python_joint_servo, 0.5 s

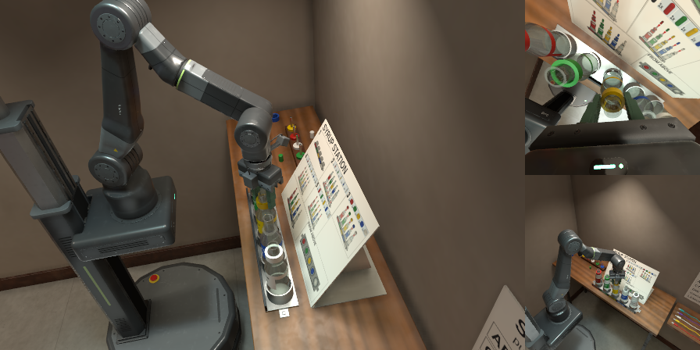R joints 20 30 93 0 57 -59, 460 -214 171, 0 0 -100, 63 -77 0, 41. Torso joints 501. Base. Camera 425 -963 892, 4 76 -65, 98 -15 -11
arm.servo_j([0.349, 0.519, 1.616, 0.005, 1.003, -1.036])
arm.gripper.move(0.041)
torso.move(0.501)
base.move(0.000, 0.000, 0.000)

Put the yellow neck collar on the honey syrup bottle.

arm.servo_j([0.349, 0.521, 1.616, 0.004, 1.002, -1.036])
arm.gripper.move(0.060)
